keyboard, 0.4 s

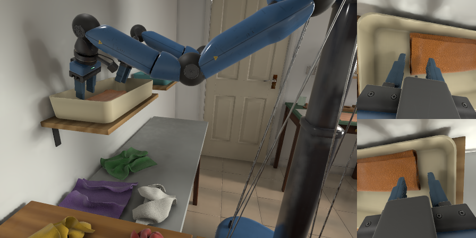R -266 171 963, -38 91 -18, 13 24 96, 44. L -323 171 710, -28 91 32, 30 -24 92, 44. Base. Camera 577, 1 35 94, 100 -2 0

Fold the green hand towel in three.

R> d25 r32 i2 j3 L> d24 r32 s4 k1 q1 j4
